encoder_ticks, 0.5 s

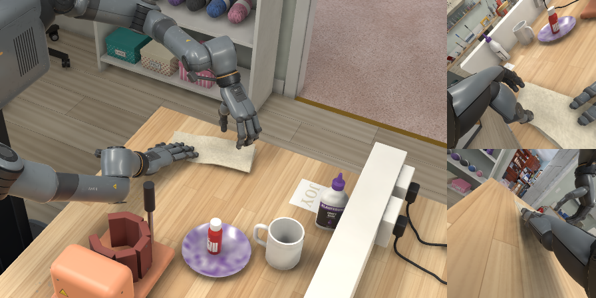R joints 75 39 -108 93 -46 -2 125, 464 114 824, 9 26 -96, 30 91 27, 29, tips 58 103 74, 33 143 96, 6 153 101, -22 144 97. L joints 28 57 -27 108 59 -66 15, 609 240 934, -4 -3 -100, -90 43 2, 58, tips 17 -10 124, 27 -84 125, 6 -84 125, -16 -84 121. Torso joints 654. Camera 1081 -908 1982, -30 69 -66, 90 44 5
2900,2496,824,3110,1527,2022,3474,29,58,103,74,33,143,96,6,153,101,-22,144,97,2370,2700,1739,3276,2714,1301,2216,58,17,-10,124,27,-84,125,6,-84,125,-16,-84,121,654

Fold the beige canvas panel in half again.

2912,2489,812,3106,1535,2024,3480,26,59,103,73,33,143,97,6,148,107,-22,144,98,2369,2643,1697,3260,2485,1251,2499,58,17,-10,123,27,-84,124,6,-84,124,-16,-85,121,654
